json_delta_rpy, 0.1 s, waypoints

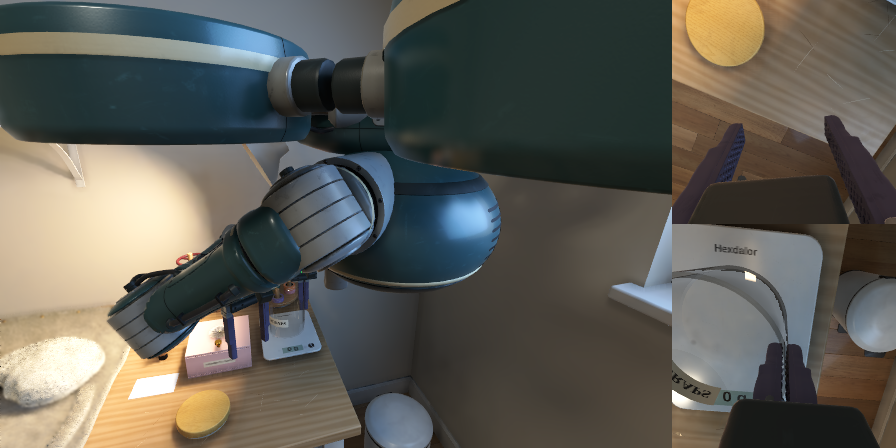R 362 -282 94, -1 0 -100, -71 -71 0, 3. L 276 47 209, 0 0 -100, -26 -97 0, 64. Camera -138 454 647, 44 -84 -30, -88 -47 2

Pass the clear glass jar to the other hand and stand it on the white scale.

{"right": {"position": {"x": 1.4, "y": -0.2, "z": -3.0}, "rotation": {"roll": 0.4, "pitch": -0.4, "yaw": 0.0}, "grip": 0.00}, "left": {"position": {"x": 0.8, "y": -0.4, "z": 0.3}, "rotation": {"roll": 0.1, "pitch": -0.1, "yaw": -0.1}}}
